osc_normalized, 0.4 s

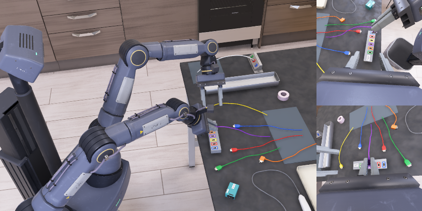R 432 411 111, 42 53 -74, 53 -80 -28, 8. L 383 512 127, 33 -52 -79, -83 -56 2, 56. Camera 790 -529 1204, -39 61 -69, 88 48 -7

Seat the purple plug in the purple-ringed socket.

[-0.083, 0.037, -0.192, -0.311, -0.202, -0.072, 1.00, -0.044, 0.056, -0.378, 0.097, 0.024, -0.084, -0.02]
